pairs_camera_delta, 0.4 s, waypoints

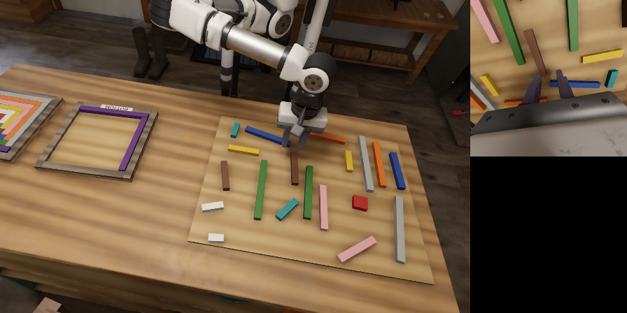R 154 -35 747, -6 61 79, -99 -15 3, 30. Base. Camera 641, 6 -61 -79

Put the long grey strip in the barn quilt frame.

position x=+154 y=+15 z=+6 rotation rx=+0.1 ry=+0.7 rz=+0.1
